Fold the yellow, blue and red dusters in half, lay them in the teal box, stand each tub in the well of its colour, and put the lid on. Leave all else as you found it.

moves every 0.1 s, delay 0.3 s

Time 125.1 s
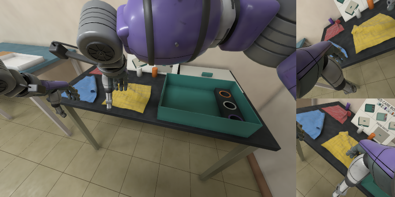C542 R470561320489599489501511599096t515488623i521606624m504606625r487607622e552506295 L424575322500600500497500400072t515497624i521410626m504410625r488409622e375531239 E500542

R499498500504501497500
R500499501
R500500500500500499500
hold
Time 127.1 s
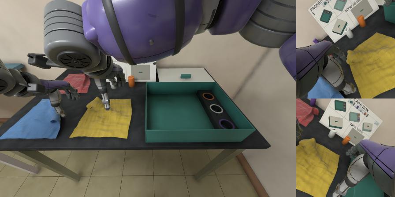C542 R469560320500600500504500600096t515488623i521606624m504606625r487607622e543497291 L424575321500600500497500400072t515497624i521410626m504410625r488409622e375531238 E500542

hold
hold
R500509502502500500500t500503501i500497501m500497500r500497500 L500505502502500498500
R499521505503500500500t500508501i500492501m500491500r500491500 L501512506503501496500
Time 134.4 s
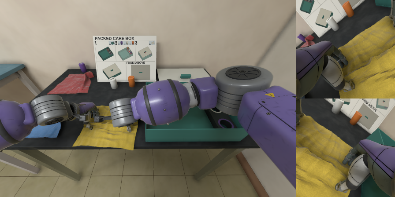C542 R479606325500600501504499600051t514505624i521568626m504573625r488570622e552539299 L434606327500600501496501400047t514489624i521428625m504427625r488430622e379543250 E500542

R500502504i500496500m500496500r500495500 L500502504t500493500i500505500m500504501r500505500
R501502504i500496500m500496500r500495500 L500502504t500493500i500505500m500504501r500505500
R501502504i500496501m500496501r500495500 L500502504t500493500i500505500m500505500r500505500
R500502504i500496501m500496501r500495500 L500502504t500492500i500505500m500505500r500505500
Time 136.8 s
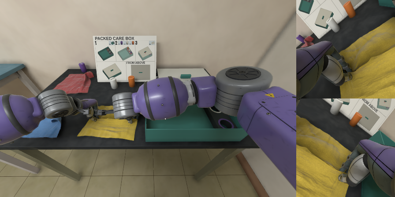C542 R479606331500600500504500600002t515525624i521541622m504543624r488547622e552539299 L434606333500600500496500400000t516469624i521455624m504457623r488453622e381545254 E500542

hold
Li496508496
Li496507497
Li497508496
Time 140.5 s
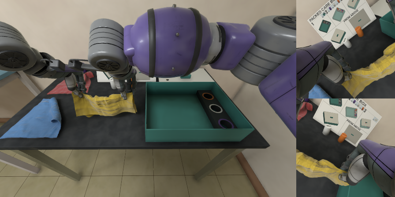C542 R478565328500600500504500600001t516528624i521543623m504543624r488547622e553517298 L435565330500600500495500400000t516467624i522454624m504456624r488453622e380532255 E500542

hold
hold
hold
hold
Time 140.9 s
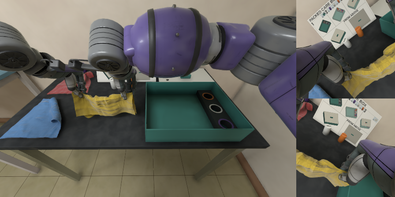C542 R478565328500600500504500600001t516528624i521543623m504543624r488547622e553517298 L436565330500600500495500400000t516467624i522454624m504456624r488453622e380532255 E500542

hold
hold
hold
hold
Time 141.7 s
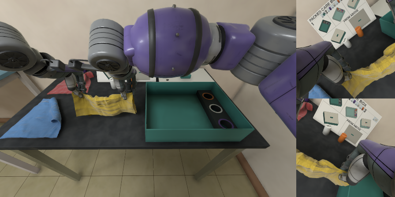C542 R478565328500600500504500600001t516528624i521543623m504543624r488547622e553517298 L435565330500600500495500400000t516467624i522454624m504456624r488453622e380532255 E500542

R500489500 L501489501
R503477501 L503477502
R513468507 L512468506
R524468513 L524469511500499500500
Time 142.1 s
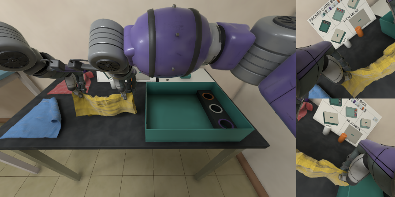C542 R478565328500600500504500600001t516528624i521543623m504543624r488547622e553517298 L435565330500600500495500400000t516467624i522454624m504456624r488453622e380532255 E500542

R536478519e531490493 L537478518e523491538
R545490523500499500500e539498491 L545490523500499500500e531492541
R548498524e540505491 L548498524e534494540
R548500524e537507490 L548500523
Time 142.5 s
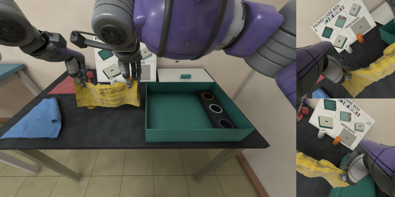C542 R485552332500600500504500600001t516528624i521543623m504543624r488547622e558512297 L443552334500600500496500400000t516467624i522454624m504456624r488453622e384530262 E500542

R549501525e536507488 L549501524500499500500
R549501525500499500500e532508488 L548501524
R549500525e528507488 L548500524501499500500
R548500524e526506487 L547500523
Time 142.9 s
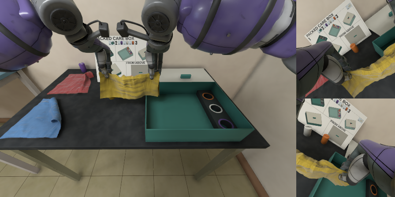C542 R506551342500600500503500600001t516528624i521543623m504543624r488547622e574513292 L463551343500600499497499400000t516467624i522454624m504456624r488453622e398526279 E500542

R548500524e522505488 L548500523
R548499525500499500500 L548499523501499500500
R547500524 L547500523
R547501524 L547500523
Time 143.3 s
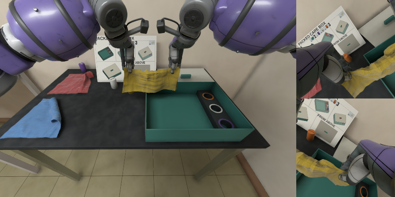C542 R526551353500600499502501600001t516528624i521543623m504543624r488547622e587516287 L484551354500600499498499400000t516467624i522454624m504456624r488453622e417524292 E500542

R543500522 L542500521
R538500519501499499500 L537500519501499500500
R529500515 L529500515
R521500511 L522500511
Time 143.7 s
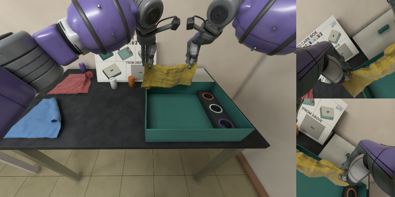C542 R546551363500600499501501600001t516528624i521543623m504543624r488547622e594518283 L504551363500600499499499400000t516467624i522454624m504456624r488453622e439523298 E500542

R511499506 L511500506
R504500502
Re501497498
hold
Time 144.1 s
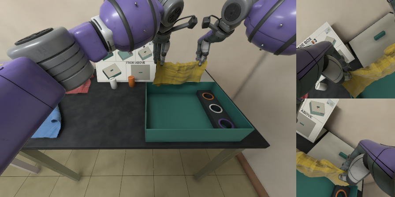C542 R558551369500600500500500600001t516528624i521543623m504543624r488547622e596520282 L515551369500600499500499400000t516467624i522454624m504456624r488453622e457521299 E500542

R500499500
hold
hold
hold
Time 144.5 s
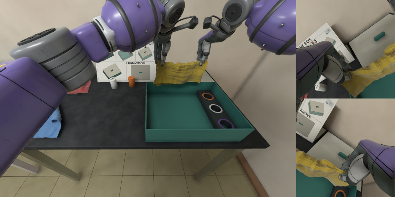C542 R558551369500600500500500600001t516528624i521543623m504543624r488547622e596519281 L516551369500600500500500400000t516467624i522454624m504456624r488453622e458521299 E500542

hold
hold
hold
hold
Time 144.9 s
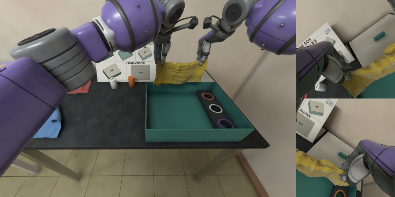C542 R558551369500600500500500600001t516528624i521543623m504543624r488547622e596519282 L515551369500600500500500400000t516467624i522454624m504456624r488453622e458521299 E500542

hold
hold
R499511500 L500511500
R499523500500500501500 L499523500e493511501
R498534500 L498534500e491516502
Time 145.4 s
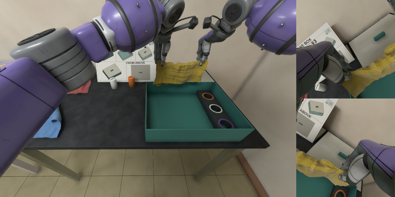C542 R558551369500600500500500600001t516528624i521543623m504543624r488547622e596519282 L515551369500600500500500400000t516467624i522454624m504456624r488453622e458521299 E500542

R498538499 L498537499500500499500e490519502
R498541498 L498540498e490522501
R498539496 L498539496e490521500
R498538488502500500500 L498538489502500500500
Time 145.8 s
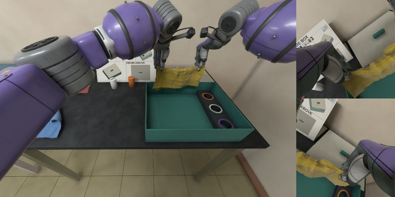C542 R558559369500600500500500600001t516528624i521543623m504543624r488547622e597523281 L515560369500600500500500400000t516467624i522454624m504456624r488453622e455525299 E500542

R499533481504500500500 L499534481504500500500
R500529473505500500500 L499529472505500500500
R500526467505500501500e521509477 L500526467505500500500
R500524465504499501500 L500524466504500500500
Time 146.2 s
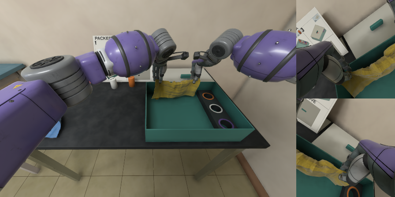C542 R557576367500600501500499600001t516528624i521543623m504543624r488547622e600530279 L514576367500600501500501400000t516467624i522454624m504456624r488453622e451534299 E500542

R500523466503499500500 L500523467503500500500
R500523467502500500500 L499523467e490512497
R500522467 L499522467501500500500e492511497
R501522467 L500521467e494512497
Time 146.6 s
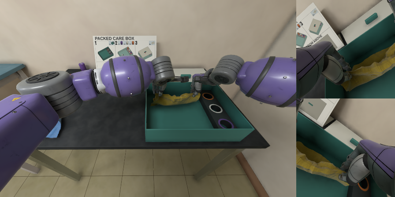C542 R557588354499600508500492600001t516528624i521543623m504543624r488547622e608535270 L514588354501600509500509400000t516467624i522454624m504456624r488453622e442542298 E500542

R501520468500500500500 L500520468
R501514474 L499514474
R501509480499500500500 L499510480498500500500
R501505489 L499504489
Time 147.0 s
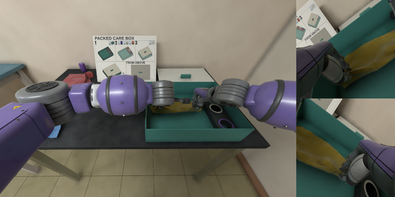C542 R557597340499599511500489599000t516528624i521543623m504543624r488547622e614539261 L514597340501599511500511401000t516467624i522453624m504456624r488453622e438548297 E500542

hold
R500500500 L500500500
hold
Rt501516496m500498499 Li498510496r500499500
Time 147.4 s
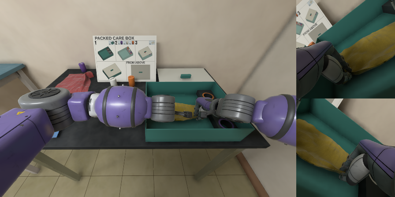C542 R557601331499599510500490599001t516528624i521543623m504543624r488547622e617540256 L514602331501599510500510401000t516467624i522453624m504456624r488453622e437551296 E500542

Rt500507499i500506502m499510502r499510502 Lt500495498i499498500m500491502r499490502
R500499499t499489501i502529505m499527504r499524502 L500499499t500515502i499476504m499474504r498472503
R500499494498500500500t499476501i502539503m499542502r498541500 L500499494498500501500t500528501i501458502m500458502r498464500
R500500489496500500500t499474501i500534501m501531500r500531498 L500500489496500501500t500528501i500461500m501468500r500468498
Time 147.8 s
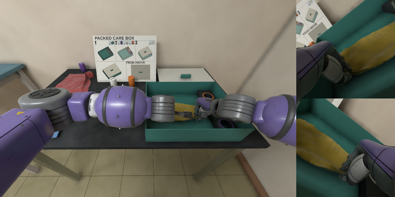C542 R557601331499599510500490599001t516528624i521543623m504544624r488548622e617540256 L514602331501600510500510400000t516467624i523454624m504456624r488452622e437551296 E500542

R500501486494500499500i498521498r501517498 L501501485495500501500i499478497m501484498r502482497
R500501485494500499500i498511498m501508498r502506498 L500501485495500500500i498491497m500492498
R499500485495500500500e502494497 L500500485495500500500i499496499m500495499e500498500
R500497486495500500500 L500497486495500501500
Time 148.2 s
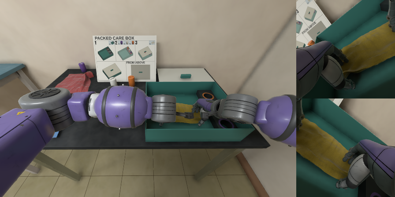C542 R557601328499600506500494600062t515507625i523583627m504584626r486587623e617540255 L514601328500600506500506400062t515493625i523415627m504416626r486413623e438551296 E500542

R500488489496500500500r500501500 L500488489496500501500
R500477493 L500478494
R500463497 L500464497
R500454499501500500500 L500454499501500500500e502474506
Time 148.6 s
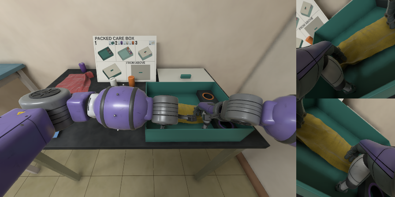C542 R557601321500600498500502600072t514503625i521591625m504590625r488591621e618538254 L514601321499600499500499400072t515496625i521410625m504410625r488410622e438551296 E500542

R500452500 L500451500
R500458500 L500457500501500500500
R500466500501500500500 L501466500e502474503
R500475500e499490500 L501475500e500472502
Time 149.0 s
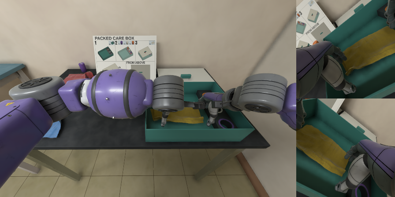C542 R557584320500600499500501600072t514503625i521591625m504590625r488591621e619534251 L513584320499600499500499400072t515496625i521409625m504410625r488410622e438544297 E500542

R500486500 L500486500e500481501
L500496500
hold
hold
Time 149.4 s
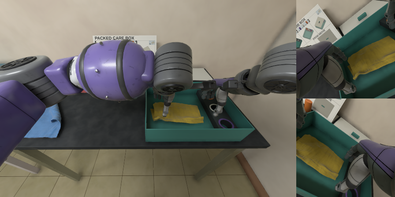C542 R557571320500600500500500600072t514503625i521591625m504590625r488591621e619529251 L514571320499600500500500400072t515496625i521409625m504410625r488410622e439533299 E500542

R500500500 L500506508502500500500
L500513518503500500500
L500520529504500500500
L501524536505500500500
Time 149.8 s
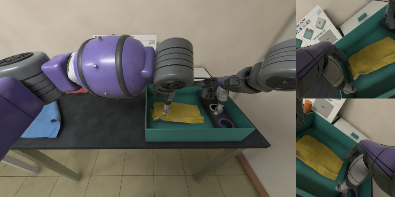C542 R557570320500600500500500600072t515503625i521591625m504590625r488591621e619528251 L514570320499600500500500400072t515496625i521409625m504410625r488410622e439531299 E500542

L501528540506500500500e501512499
L501529541507500499500e503511499
L500529540507501499500
L500530538506501499500
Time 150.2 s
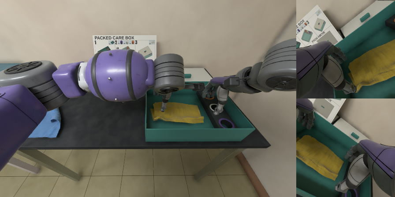C542 R557570320500600500500500600072t514503625i521591625m504590625r488591621e619528251 L514579333499600506500506400072t515496625i521409625m504410625r488410622e439535298 E500542

L500531528505500500500
L501530517
L501525507
L500519502501500499500
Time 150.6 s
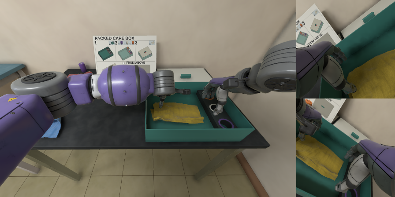C542 R557571320500600500500500600072t514503625i521591625m504590625r488591621e619529251 L514592350500599514500514401072t515496625i521409625m504410625r488410622e440541298 E500542

L500510500
hold
hold
hold
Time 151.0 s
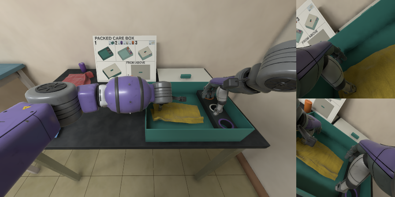C542 R557571320500600500500500600072t514503625i521591625m504590625r488591621e619529251 L514602353500599516500516401072t515496625i521409625m504410625r488410622e442548297 E500542

L500501500
hold
L500501500
L500502500
hold
L500501500
hold
Lt500501499
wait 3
L499501497
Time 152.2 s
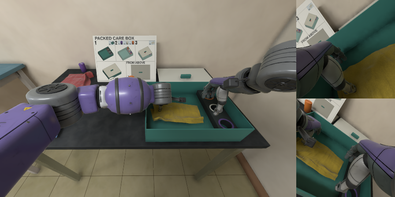C542 R557571320500600500500500600072t514503625i521591625m504590625r488591621e619529251 L514602353500599516500516401072t515497624i521409625m504410625r488410622e442549297 E500542

L498501491
L497501487t500500501
L497502486
L498503486
L498503485
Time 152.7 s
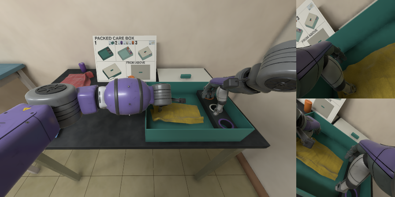C542 R557571320500600500500500600072t514503625i521591625m504590625r488591621e619529251 L514603352500599516500516401072t515497624i521409625m504410625r488410622e441549297 E500542

L497504485t500504500
L497504485
L497503488t500505500
Lt500506499
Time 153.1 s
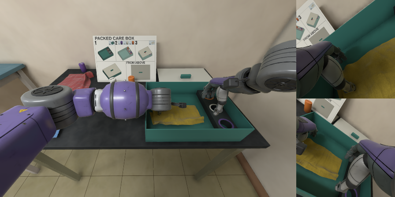C542 R557571320500600500500500600072t514503625i521591625m504590625r488591621e619529252 L513602346500599516500516401069t515494625i521409625m504410625r488410622e439550296 E500542

L499504498t501506499
hold
L500503499t501505500
hold
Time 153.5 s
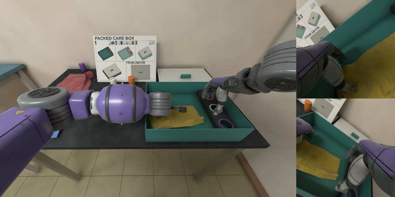C542 R557571320500600500500500600072t514503625i521591625m504590625r488591621e619529252 L512602341501599516500516401070t515495625i521409625m504410625r488410622e437551296 E500542

L500495500
L500486500
L500472498499500500500t500501500
L500459495495500501500t500498500e500476505
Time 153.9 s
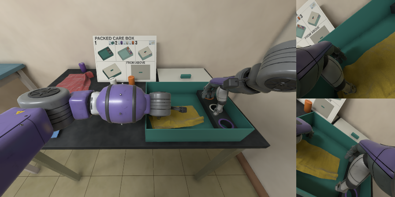C542 R557571320500600500500500600072t514503625i521591625m504590625r488591621e619529251 L512602341500599516500516401073t515498624i521409625m504410625r488410622e437551296 E500542

L500453493492500501500t499497500e502470506
L501454492491500501500
L501464493492500501500
L500471495494500500500t500499500
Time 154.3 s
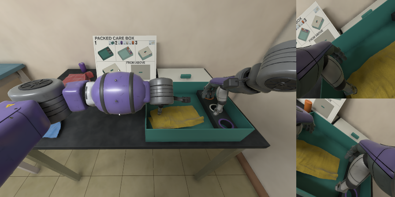C542 R557571320500600500500500600072t514503625i521591625m504590625r488591621e619529251 L512589339499599511500511401075t516499624i521409625m504410625r488410622e437545297 E500542

L500481497496500500500
L500492499
hold
hold
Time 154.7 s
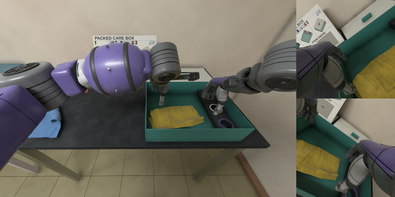C542 R557570320500600500500500600072t514503625i521591625m504590625r488591621e619529251 L512574336499600501500501400073t515497624i521409625m504410625r488410622e438536298 E500542

R490500501500501500500 L491500502500501500500
R479501503500503500500 L480500504500503500500
R466501505500504499500 L467501506499504500500e467499492
R457501507500505499500 L458501507499505500500e459498488
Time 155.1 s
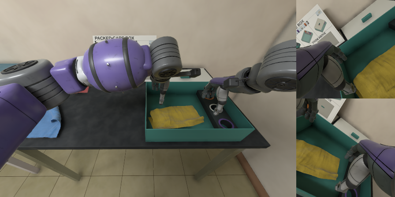C542 R557570320500600500500500600072t514503625i521591625m504590625r488591621e619529251 L512573336499600500500500400072t515497624i521409625m504410625r488410622e438535298 E500542

R451502508500506500500 L453500509500506500500
R450502507500507500500 L453501508500507500500
R450501507500507500500e454496545 L452500509500507500500
R449501508500506500500e452494540 L451500509500506499500
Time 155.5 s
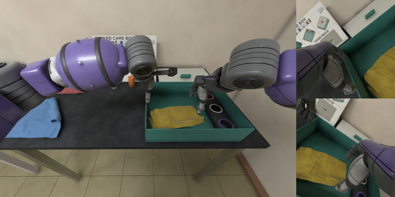C542 R542571322500600500507500600072t514503625i521591625m504590625r488591621e612528265 L497573339499600500493500400072t515497624i521409625m504410625r488410622e425535295 E500542

R449502508500506500500e451496535 L451500509500506499500
R451502507500506500500e448500530 L453501508500507500500
R450502507500507500500e446500526 L452501508500507500500
R449501507501507501500e446499521 L451500509500506500500
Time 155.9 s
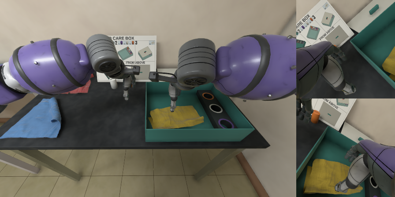C542 R520572326500600499516500599072t515503625i521591625m504590625r488591621e593527285 L477574343500600500484500401072t515497624i521409625m504410625r488410622e407536286 E500542

R450502507501506500500 L452500509500506500500
R450502507500506500500e444500512 L452500509500506500500
R451502507500506500500e445491507 L453500508500506500500
R453501507501506500500e448488502 L454500508500506500500e488497484
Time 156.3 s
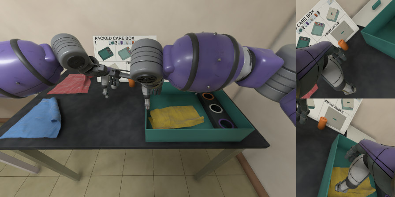C542 R499572329500600500527500596072t515503625i521591625m504590625r488591621e571527296 L456574346500600500474500404072t515497624i521409625m504410625r488410622e394536275 E500542

R457500506501505501500e452494499 L458500507500506500500
R462501506501504501500e457500497 L464500507500505500500
R471502505500504500500e466503496 L473501505500504500500
R478500503500503500500e475500495 L479499504500503500500
